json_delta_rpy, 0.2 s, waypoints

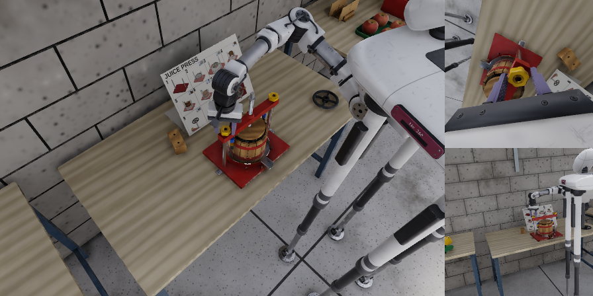R 399 453 971, 1 -1 -100, 50 87 0, 48. Base. Camera -228 721 1806, 54 -22 -81, -38 -93 0

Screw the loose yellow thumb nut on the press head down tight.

{"arm": {"position": {"x": -0.2, "y": -0.5, "z": 0.0}, "rotation": {"roll": 0.0, "pitch": 0.0, "yaw": 12.2}}, "base": {"forward": 0.0, "left": 0.1, "turn_left": 0.0}}
